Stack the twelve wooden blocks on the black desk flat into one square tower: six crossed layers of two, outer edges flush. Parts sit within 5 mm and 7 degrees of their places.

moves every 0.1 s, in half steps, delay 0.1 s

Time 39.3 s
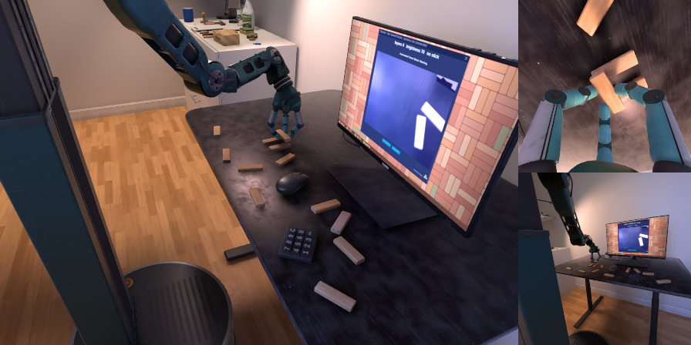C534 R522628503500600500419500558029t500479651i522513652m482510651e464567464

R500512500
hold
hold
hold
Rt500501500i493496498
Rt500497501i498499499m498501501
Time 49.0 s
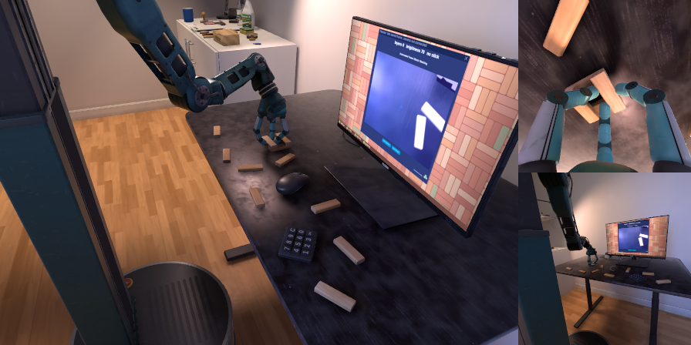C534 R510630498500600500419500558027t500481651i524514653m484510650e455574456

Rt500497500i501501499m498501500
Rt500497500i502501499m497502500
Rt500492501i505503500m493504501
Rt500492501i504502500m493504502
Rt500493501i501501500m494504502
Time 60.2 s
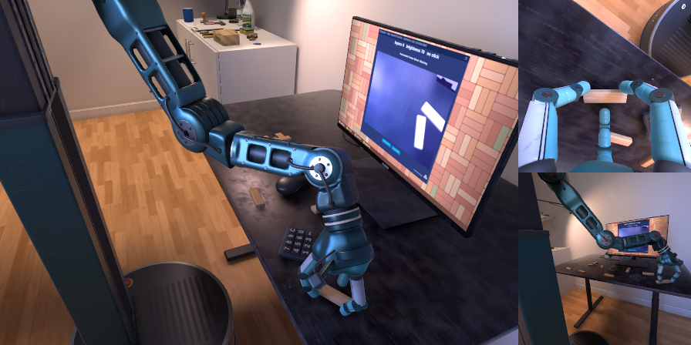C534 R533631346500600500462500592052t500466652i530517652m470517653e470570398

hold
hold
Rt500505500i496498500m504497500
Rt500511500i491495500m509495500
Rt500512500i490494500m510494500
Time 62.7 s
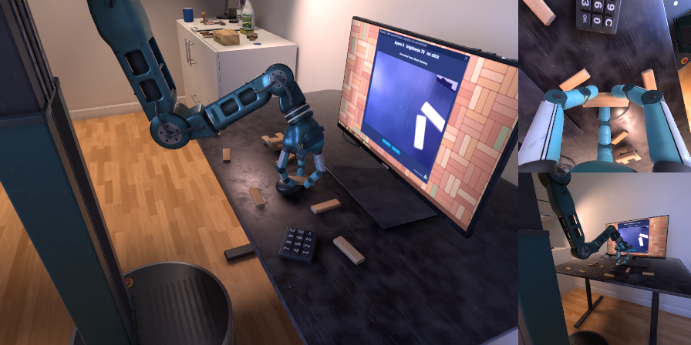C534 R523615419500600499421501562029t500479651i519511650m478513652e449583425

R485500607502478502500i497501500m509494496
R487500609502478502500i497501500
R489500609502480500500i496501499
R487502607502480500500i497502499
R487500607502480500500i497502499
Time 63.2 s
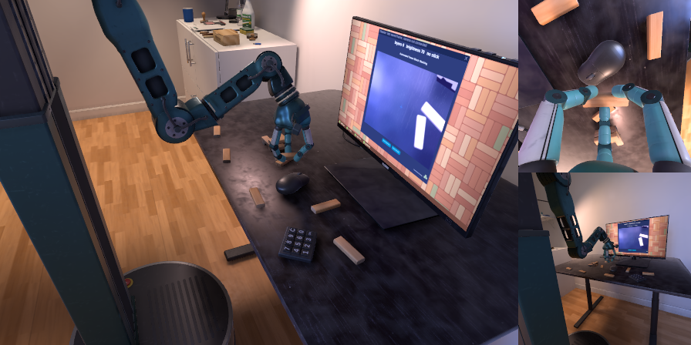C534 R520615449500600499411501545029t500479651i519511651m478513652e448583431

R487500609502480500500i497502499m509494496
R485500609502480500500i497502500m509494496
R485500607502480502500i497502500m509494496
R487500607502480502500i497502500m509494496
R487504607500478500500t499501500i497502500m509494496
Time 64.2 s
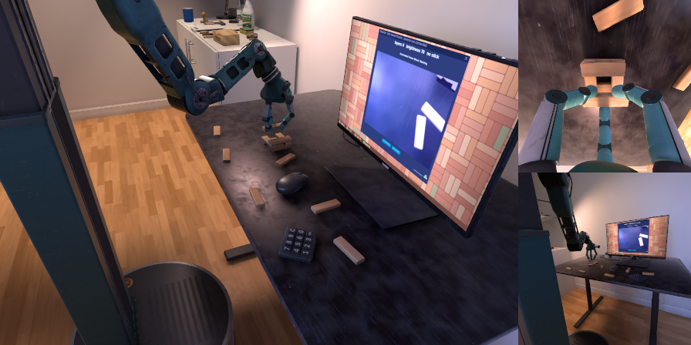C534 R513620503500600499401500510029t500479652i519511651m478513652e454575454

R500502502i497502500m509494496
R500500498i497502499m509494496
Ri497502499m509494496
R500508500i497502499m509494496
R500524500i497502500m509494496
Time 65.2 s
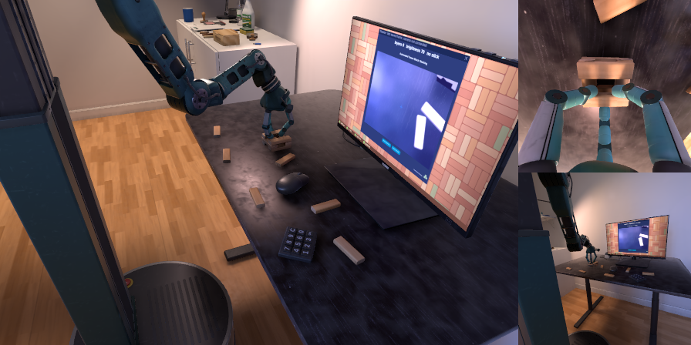C534 R513627504500600500400500509029t500479652i519511651m478513652e454576454

Ri497502500m509494496
Rt499502499i497502500m509494496
Rt500501500i498501500m505497498
Rt500500501i500500499m501500500
Rt500499500i501501500m499500500
Rt500498500i502501500m499501500
Rt500497499i503501500m499501499
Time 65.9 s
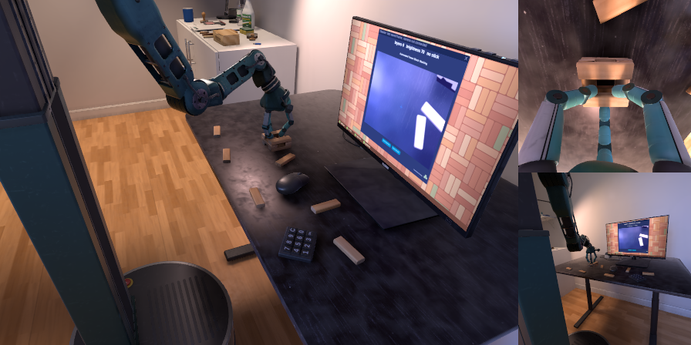C534 R513627504500600500400500510031t500478652i519511651m476514653e454576454

Rt500497500i503502500m498501500
Rt500493500i505503501m496502500
Ri505503501
Rt500495501m499501500
Ri503502501
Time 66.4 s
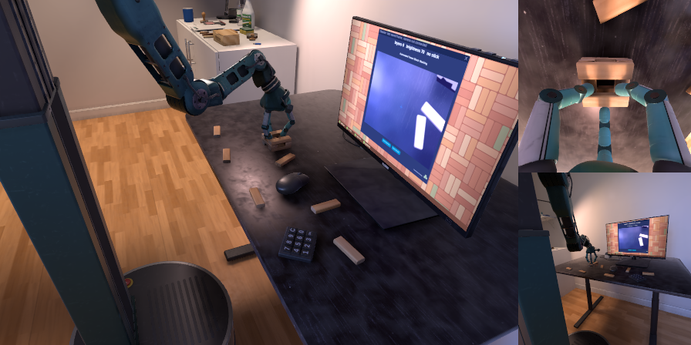C534 R513627504500600500400500510042t500471652i524514652m473516652e454576454

R496488502
R492464502
R473454510500498500500
R441462522500494500500
R418476529500492500500
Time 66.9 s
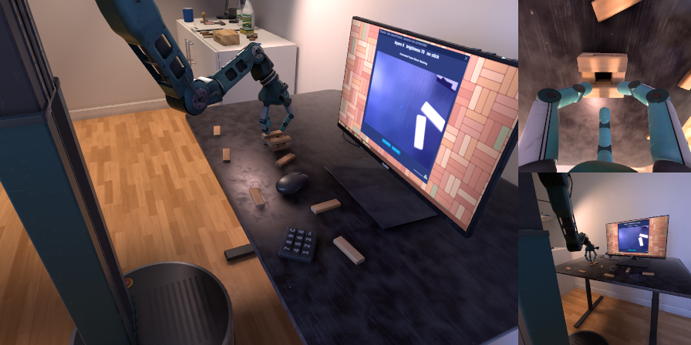C534 R510621505500600500400500509046t500469653i527516653m473516652e453576455

R410486532500490500500
R410494532498490502500
R412498534498490502500
R412502534500490502500
R412504532500492500500
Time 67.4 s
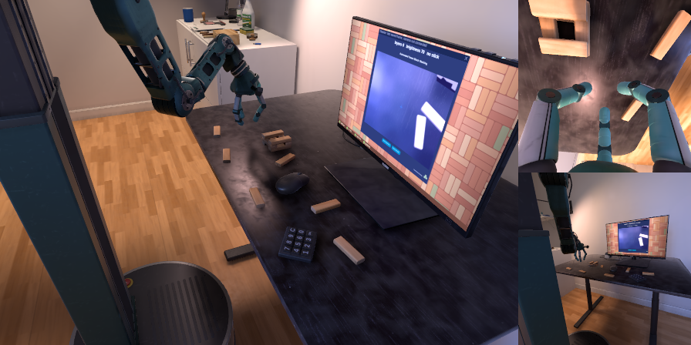C534 R486617514501600500400501500046t500469653i527516653m473516652e443578456

R410506532500492500500
R412508532500490502500
R428514527500492502500
R449520519500494502500
R469520510
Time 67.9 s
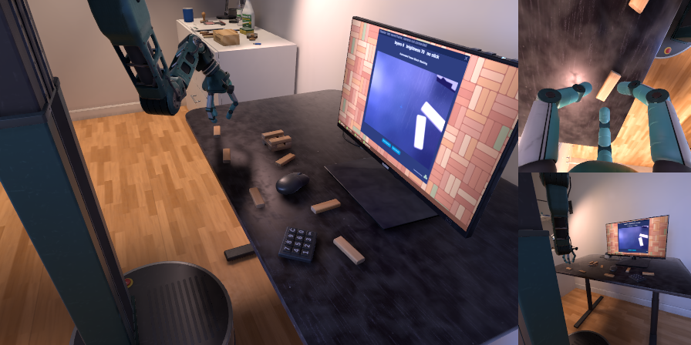C534 R463619522501600500400501492046t500469653i527516653m473516652e435578458

hold
R498502500
hold
hold
R502520500t500497500i503502500m497502500
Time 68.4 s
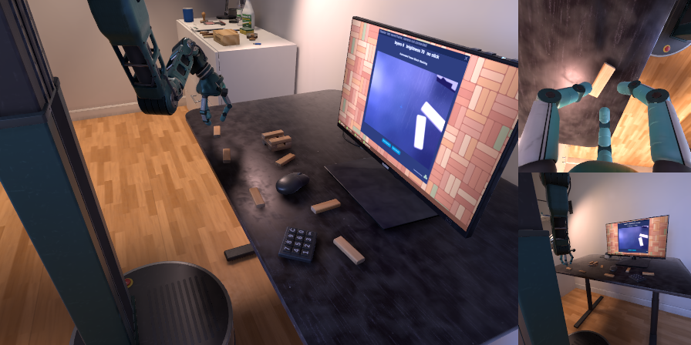C534 R459622523500600500400500491046t500469653i527516653m473516652e433578458

R502540500
R502546498
R502540498
R500532500
R500522500
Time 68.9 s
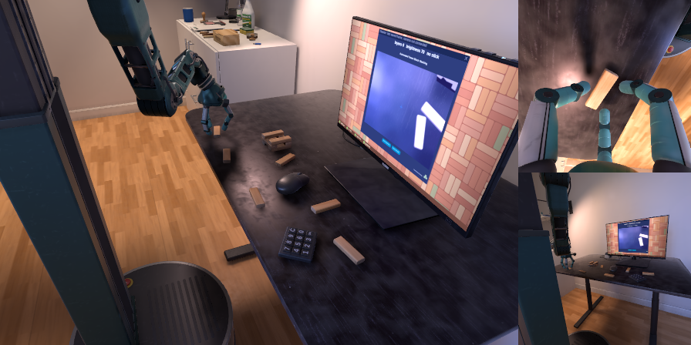C534 R459631523500600500400500491053t500466653i530517653m470517652e433579456

R500512500
hold
Rt500499500
hold
Rt500503500i498499500m502499500
Rt500509500i493496500m507496500
Rt500512500i490494500m510494500
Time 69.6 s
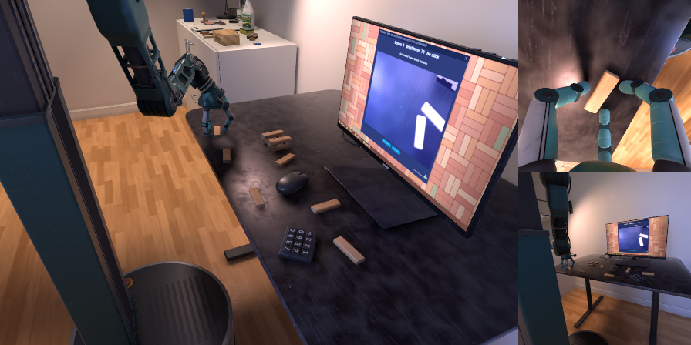C534 R459633523500600500400500491053t500466653i530517652m470517652e433579456

Rt500506500i490494500m510494500
Rt500506500i496498500m504498500
Rt500501500i496497500m499500500
Rt500505498i497498498m503498498
Rt500508497i492496497m508495497
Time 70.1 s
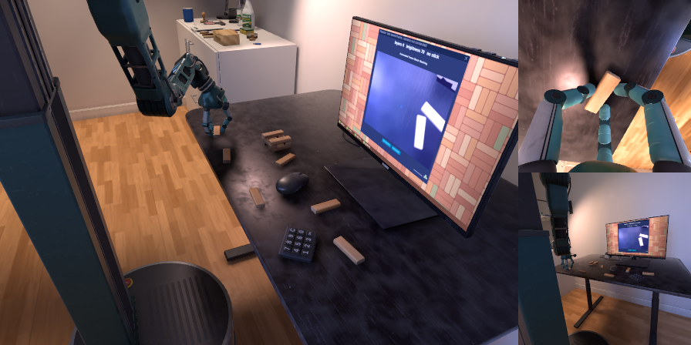C534 R460633523500600500400500491034t500475653i522513653m478512653e433579456

R500500498500498500500m509495497
R506474496i493496497
R517446491500496502500i495497498m504497498
R546438473500490502500i496498498
R573448457500484500500
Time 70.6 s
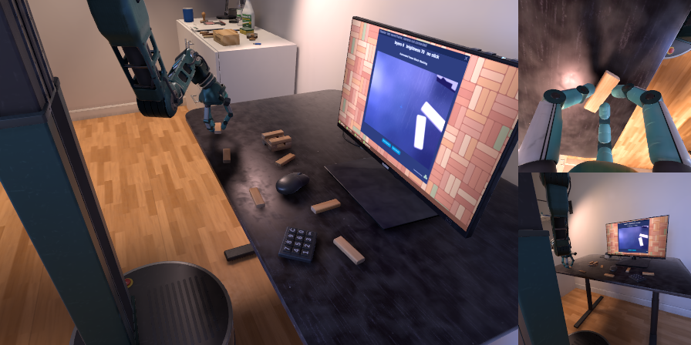C534 R461627522500600500401500489028t500474653i518510651m483510651e434579456

R589462448498482500500
R595472446498482500500
R595480448500482500500i497497499m502498499
R595482448500482498500i497497498m502498499
R593486446500482498500t500509496i497496498m502497499
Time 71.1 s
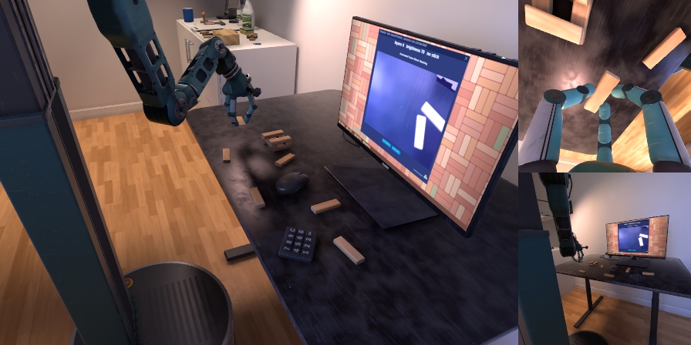C534 R484617509499600500404499473028t500474653i518510651m483510651e441581448

R591492448500482498500i497496498m502497499
R574504459500486500500i498496499m502497499
R552514471500490500500i498496499m502497499
R527512484500494498500i498496499m501497499
Ri498495499m501497499
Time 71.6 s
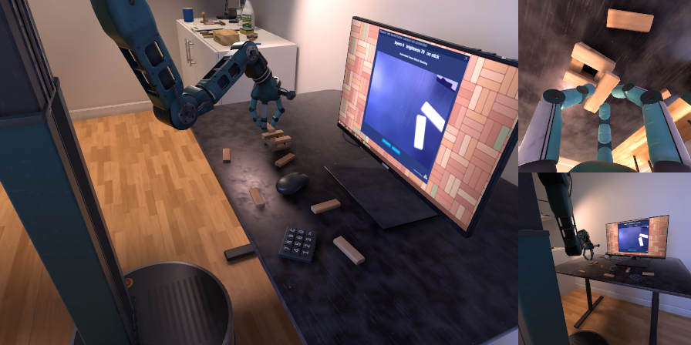C534 R506617497499600500409499459028t500474653i518511651m483510651e448581444

Ri498495498m501497499
Ri498495498m501497499
R500502500i498495498m501497499
R500516500i499495499m501497499
R498530500i499495499m501496499
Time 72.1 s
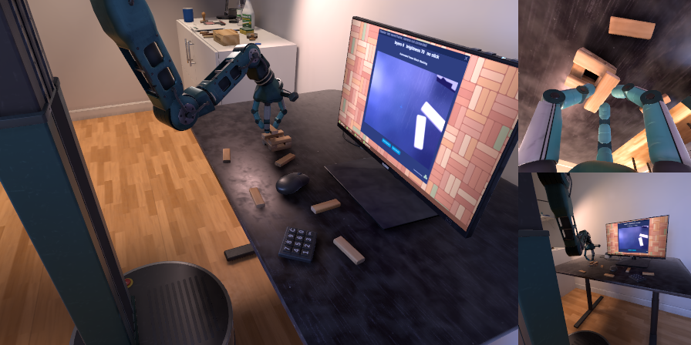C534 R507617496500600500409500459028t500474653i518510651m483510651e448581443

R498530500i499495499m501496499
R500522500i499495499m500496500
Ri499495499m500496500
Ri499495499m500496500
R500500500i499495499m500496499
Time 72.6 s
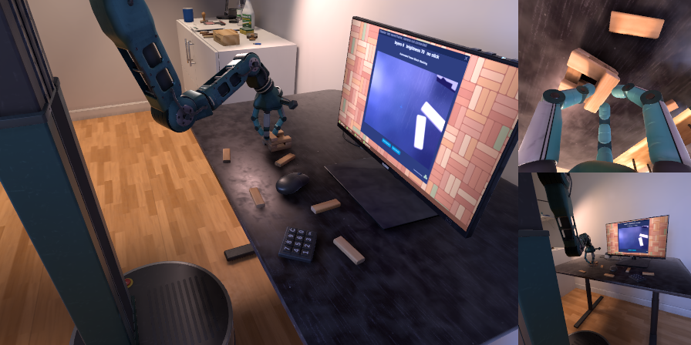C534 R507624496500600500409500459028t500474653i518511651m482510651e447581442

Ri499495499m500496499
Rt500507498i499496499m500497499
Rt500502499i500499499m500499500
Rt500499500i501500500m499500500
Rt500499500i501501500m499501501
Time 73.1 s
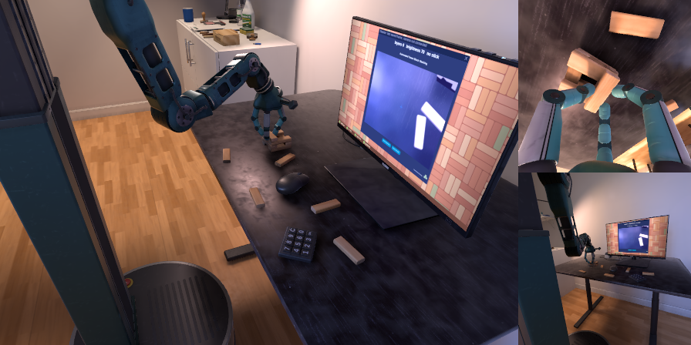C534 R507624496500600500409500459029t500474653i519511651m482510651e446581442

Rt500499499i502501500m498501500
Rt500498499i503502500m497502500
Rt500495499i506503500m492504500
Ri506503501m493504501
Rt500498500m494503501
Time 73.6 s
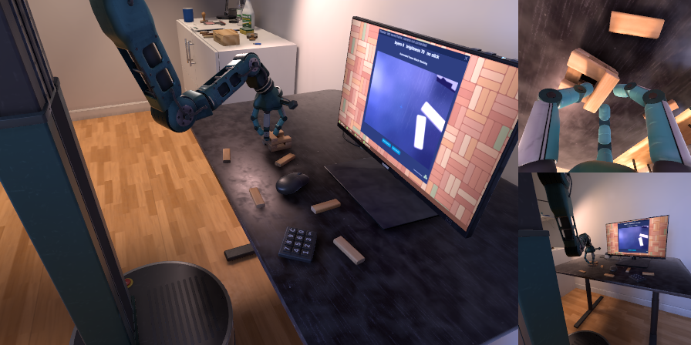C534 R507624496500600500409500459037t500470652i522513651m479512651e446581442

Ri503502501
hold
hold
R500496500
R500482500e500482500
R500466500e500464500
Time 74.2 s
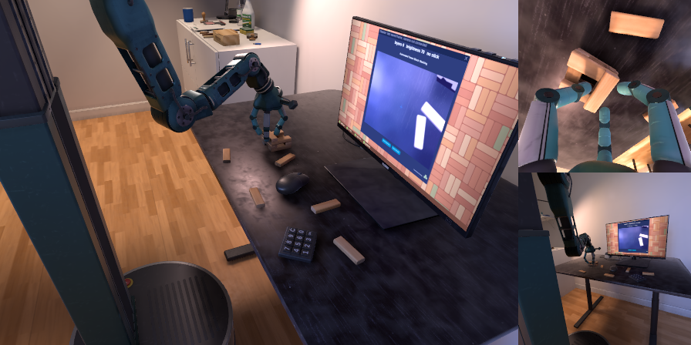C534 R507623496500600500409500459046t500468652i527516652m473515652e446581442

R500454500e500456500
R500450498e502458502
R500454500e502460502
R500462500e500460500
R500476500e498464498
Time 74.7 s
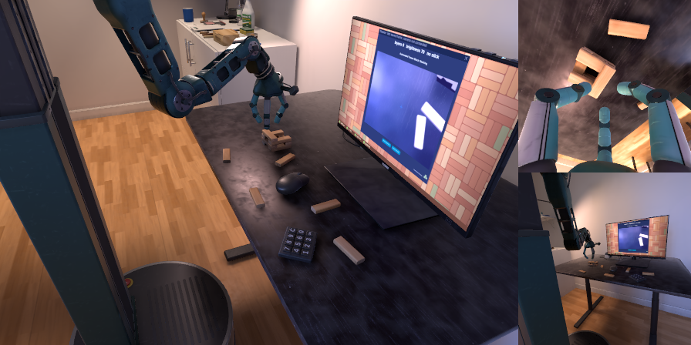C534 R507612496500600500409500459046t500468652i527516652m473515652e447571442

hold
hold
hold
hold
hold
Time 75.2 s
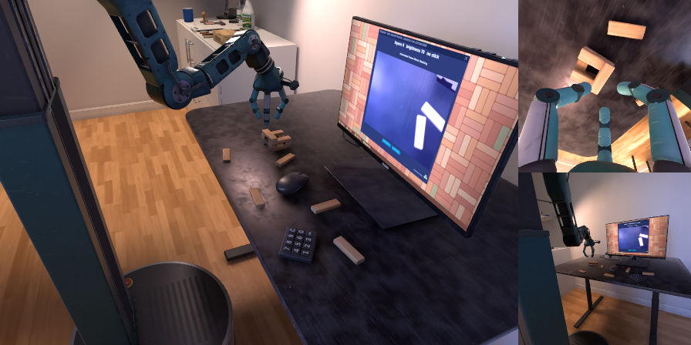C534 R507609496500600500409500459046t500468652i527516652m473515652e446566442

R510502473500506500500
R520504443502514500500
R529508420502520500500
R534508410500522500500
R534510404498522500500
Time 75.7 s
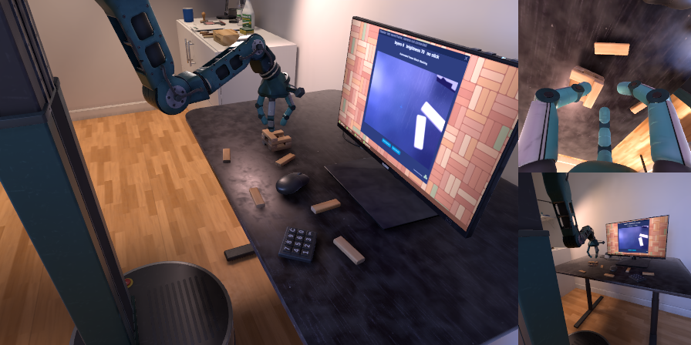C534 R511610483500600501405501469046t500468652i527516652m473515652e445568437

R534512404498522500500
R534512404500522500500
R536510404500524500500
R534510404498524500500
R534510404498522500500
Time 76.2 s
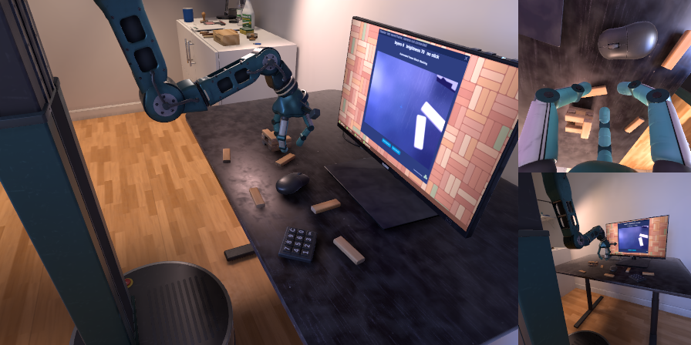C534 R521613457500600501400500491046t500468652i527516652m473515652e444569430

R536512404498522498500
R536510406498522498500
R534510406498522500500
R534510406500524500500
R536510404500524500500
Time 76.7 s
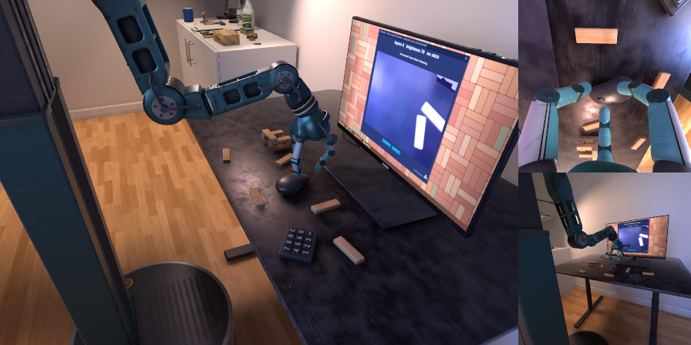C534 R530616430500600501401499512046t500468652i527516652m473515652e447568426

R534510404498522500500
R534510404498522498500
R534510406498522498500
R534510406498522500500
R536510406498524500500
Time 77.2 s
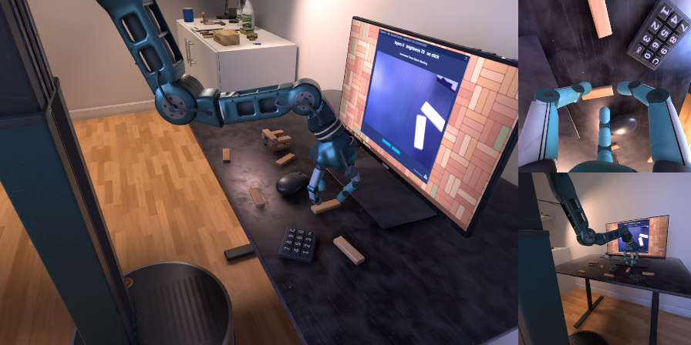C534 R540619404500600501406499533046t500468652i527516652m473515652e457565420

R536510406498524498500
R532510410498522498500
R525506424498518500500
R519504445500512500500
R510502471500506498500
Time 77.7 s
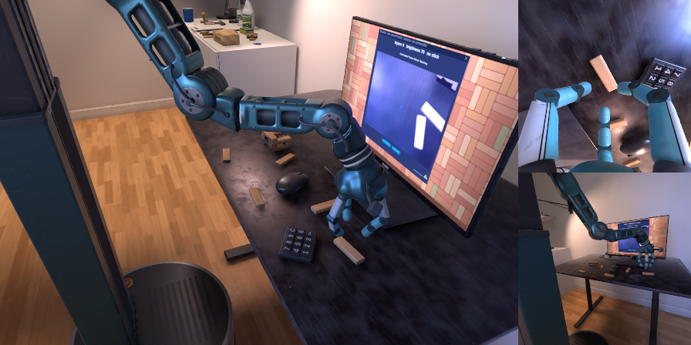C534 R548621380499600501414499551046t500468652i527516652m473515652e470559410

hold
hold
hold
hold
R502522500t500497500i503502500m497502500
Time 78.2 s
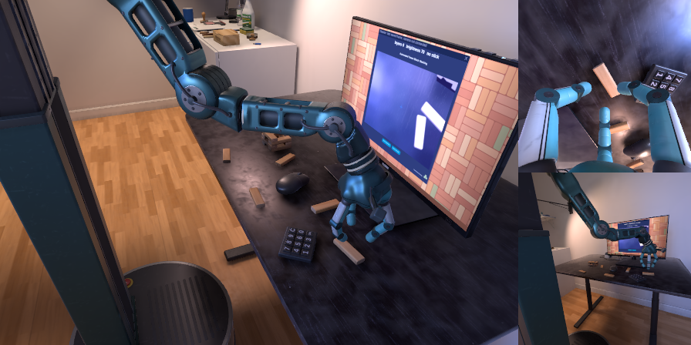C534 R549622378500600501415500552046t500468652i527516652m473515652e472557409

R502542500498500502500
R500544500
R500540500
R500532500
R500522500
